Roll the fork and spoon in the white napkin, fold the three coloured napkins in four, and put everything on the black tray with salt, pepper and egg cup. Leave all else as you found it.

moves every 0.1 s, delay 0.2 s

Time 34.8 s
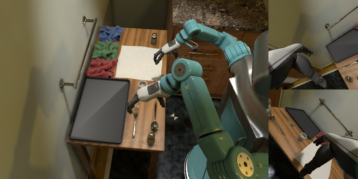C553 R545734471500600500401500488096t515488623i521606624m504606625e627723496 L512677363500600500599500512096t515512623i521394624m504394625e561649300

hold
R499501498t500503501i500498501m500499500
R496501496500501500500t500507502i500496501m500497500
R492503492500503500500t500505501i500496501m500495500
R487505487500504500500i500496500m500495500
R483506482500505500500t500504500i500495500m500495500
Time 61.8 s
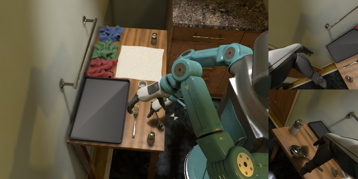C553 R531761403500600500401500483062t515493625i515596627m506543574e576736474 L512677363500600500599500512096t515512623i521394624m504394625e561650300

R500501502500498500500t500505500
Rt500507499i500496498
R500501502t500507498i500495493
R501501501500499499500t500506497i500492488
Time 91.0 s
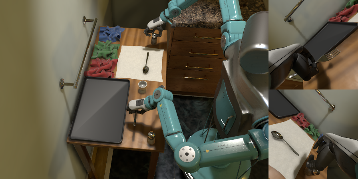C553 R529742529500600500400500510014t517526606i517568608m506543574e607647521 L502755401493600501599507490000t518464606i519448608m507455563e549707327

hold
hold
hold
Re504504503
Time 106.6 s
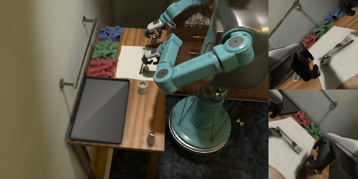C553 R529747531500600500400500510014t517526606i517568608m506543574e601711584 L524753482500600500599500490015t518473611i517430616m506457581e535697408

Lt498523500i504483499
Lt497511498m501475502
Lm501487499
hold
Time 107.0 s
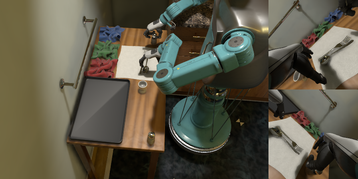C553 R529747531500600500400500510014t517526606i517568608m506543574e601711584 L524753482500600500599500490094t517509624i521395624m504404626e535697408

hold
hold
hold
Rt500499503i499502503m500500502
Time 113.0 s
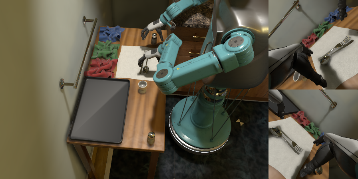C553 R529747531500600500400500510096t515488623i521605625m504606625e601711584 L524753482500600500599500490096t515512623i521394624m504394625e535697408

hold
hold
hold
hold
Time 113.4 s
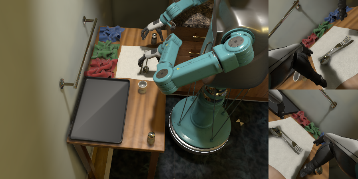C553 R529747531500600500400500510096t515488623i521605625m504606625e601711584 L524753482500600500599500490096t515512623i521394624m504394625e535697408

hold
hold
hold
hold
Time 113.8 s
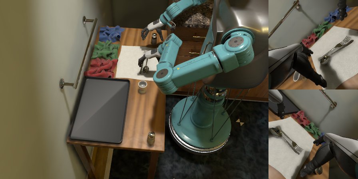C553 R529747531500600500400500510096t515488623i521605625m504606625e601711584 L524753482500600500599500490096t515512623i521394624m504394625e535697408

hold
hold
hold
hold
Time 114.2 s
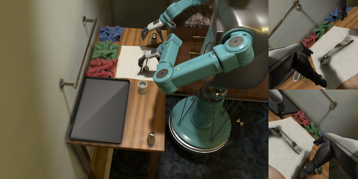C553 R529747531500600500400500510096t515488623i521605625m504606625e601711584 L524753482500600500599500490096t515512623i521394624m504394625e535697408

hold
hold
hold
hold
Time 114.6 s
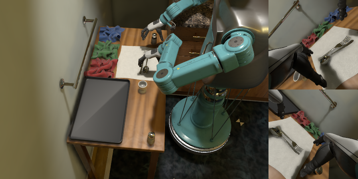C553 R529747531500600500400500510096t515488623i521605625m504606625e601711584 L524753482500600500599500490096t515512623i521394624m504394625e535697408

hold
hold
hold
hold
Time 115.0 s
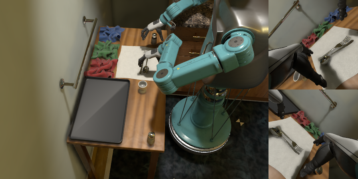C553 R529747531500600500400500510096t515488623i521605625m504606625e601711584 L524753482500600500599500490096t515512623i521394624m504394625e535697408

hold
hold
hold
hold
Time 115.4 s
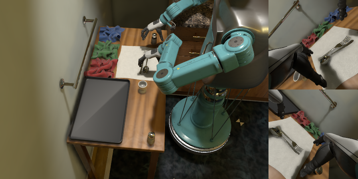C553 R529747531500600500400500510096t515488623i521605625m504606625e601711584 L524753482500600500599500490096t515512623i521394624m504394625e535697408

hold
hold
hold
hold
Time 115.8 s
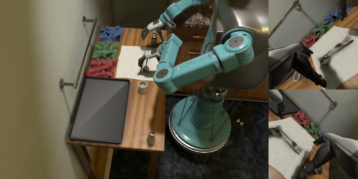C553 R529747531500600500400500510096t515488623i521605625m504606625e601711584 L524753482500600500599500490096t515512623i521394624m504394625e535697408

hold
hold
hold
hold
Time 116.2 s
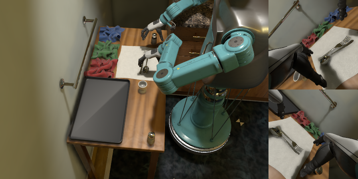C553 R529747531500600500400500510096t515488623i521605625m504606625e601711584 L524753482500600500599500490096t515512623i521394624m504394625e535697408

hold
hold
hold
hold
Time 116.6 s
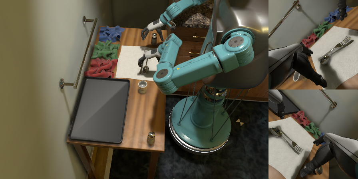C553 R529747531500600500400500510096t515488623i521605625m504606625e601711584 L524753482500600500599500490096t515512623i521394624m504394625e535697408

hold
hold
hold
hold
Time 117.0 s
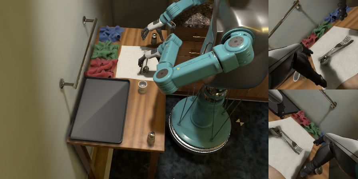C553 R529747531500600500400500510096t515488623i521605625m504606625e601711584 L524753482500600500599500490096t515512623i521394624m504394625e535697408

hold
hold
hold
hold
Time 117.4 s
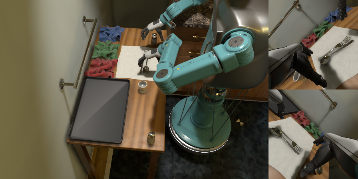C553 R529747531500600500400500510096t515488623i521605625m504606625e601711584 L524753482500600500599500490096t515512623i521394624m504394625e535697408

hold
R501501500t500503501i500496501m500496500 L501501500t500493501i500507501m500504500
R502502499t500505501i500495501m500494500 L502502499t500491501i500508501m500508500
R504505499i500496500 L504504499t500492501i500507501m500505500
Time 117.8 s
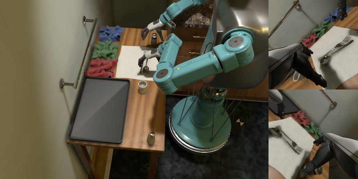C553 R529747531500600500400500510096t515488623i521605625m504606625e601711584 L524753482500600500599500490096t515512623i521395624m504394625e535697408

R506507498t500506501i500498499m500493500 L505505498t500494500i500505500m500506500
R506508498t499506500i500496498 L507505498t499494500i500505500m500505500
R506507498t500508500m500493500 L507505497t499494500i500504500m500508500
R506508498t500510500i501493499m500494500 L506506497500499500500t500494500i500505500
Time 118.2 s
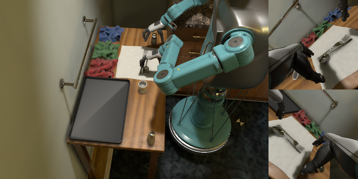C553 R531749530500600500400500510088t516494624i521596627m504598625e602711584 L526755482500600500599500490083t516502624i521405626m504402625e535698408

R507509497t500506500m500493500 L506506497t500494500i500505500m500507500
R507509498t500505500i500494500m500495500 L507506498t500495500
R507508498t500507500i500494500m500493500 L506506498t500495500i500506500m500507500
R506508498t500510500i500494500 L506506498t500495500e500501501
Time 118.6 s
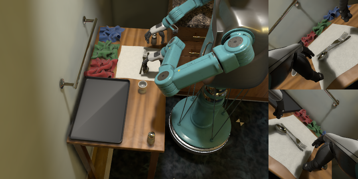C553 R534753529500600500400500510069t515504624i521588625m504590625e605713584 L529758480500600500600500491067t515494624i521411625m505411625e537700407

R506508498t500506500i500494500m500493500 L506506497t500493500i500507500m500507500
R506508498t500504500i500495500m500490500 L506505498t500495500i500510500
R507508498t500505500i500495500m500493500 L507506497t500494500i500507500m500507500
R506508498t500509500i500495500m500495500 L507506498i500505500
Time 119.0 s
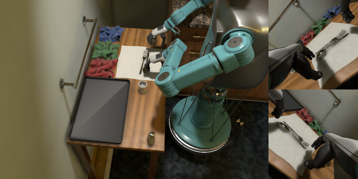C553 R536756529500600500400500510055t515512624i521581625m504583625e607714583 L531760479500600500600500491055t515488624i521418625m505417625e537701407

R506508498t500509500i500495500m500495500 L506506498t500496500i500505500m499505500
R505509499t500503500i500495500 L504506498t500497500i500505500m499505500
R504509499t500503500i500495500m500495500 L503507498t500496500i500504500m500505500
R503510500i500498500m500499500 L502508499t500496500m500504500
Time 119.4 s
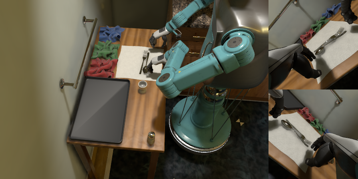C553 R539759528500600500400500510040t515520625i521575625m504575625e609715583 L534762479500600500600500491043t515483624i521426625m504424625e538703407

R503510499t500501500i500499500m500499500e502499501 L502508500t500499500m501500500
R503510500t500502500i500498500m500499500 L503507500t500497500i500503500m500501500
R503509500t500506499i500496500m500497500 L502507499t500499500i500501500
R503510500t500501500i500499500m500499500 L502508499t500497500i500502500
